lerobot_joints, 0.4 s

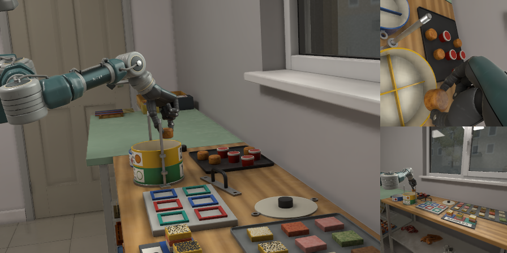R joints 103 123 -93 120 80 -65 -16, 303 -532 1003, -2 -28 -96, 99 13 -6, 19, tips 15 22 124, 15 69 126, 6 43 69, -10 41 61, -22 40 55. Torso joints 683. Base. Camera -712 -1540 1272, 73 66 -18, 66 -75 -7
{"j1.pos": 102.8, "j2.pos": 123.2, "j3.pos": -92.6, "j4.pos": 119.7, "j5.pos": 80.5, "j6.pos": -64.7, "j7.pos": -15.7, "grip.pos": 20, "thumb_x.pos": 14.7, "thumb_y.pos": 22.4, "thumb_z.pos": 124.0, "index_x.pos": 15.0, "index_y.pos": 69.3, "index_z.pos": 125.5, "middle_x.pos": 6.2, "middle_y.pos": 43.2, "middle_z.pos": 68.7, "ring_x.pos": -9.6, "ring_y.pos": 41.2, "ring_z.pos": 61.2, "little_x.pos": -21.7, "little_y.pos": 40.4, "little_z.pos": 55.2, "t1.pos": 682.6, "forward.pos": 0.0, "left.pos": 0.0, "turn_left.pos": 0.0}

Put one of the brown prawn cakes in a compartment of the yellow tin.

{"j1.pos": 102.2, "j2.pos": 123.7, "j3.pos": -94.3, "j4.pos": 119.6, "j5.pos": 79.6, "j6.pos": -62.8, "j7.pos": -15.9, "grip.pos": 4, "thumb_x.pos": 14.9, "thumb_y.pos": 26.2, "thumb_z.pos": 123.4, "index_x.pos": 15.3, "index_y.pos": 65.3, "index_z.pos": 124.8, "middle_x.pos": 6.1, "middle_y.pos": 43.3, "middle_z.pos": 68.7, "ring_x.pos": -9.7, "ring_y.pos": 41.4, "ring_z.pos": 61.2, "little_x.pos": -21.5, "little_y.pos": 40.4, "little_z.pos": 55.1, "t1.pos": 682.6, "forward.pos": 0.0, "left.pos": 0.0, "turn_left.pos": 0.0}
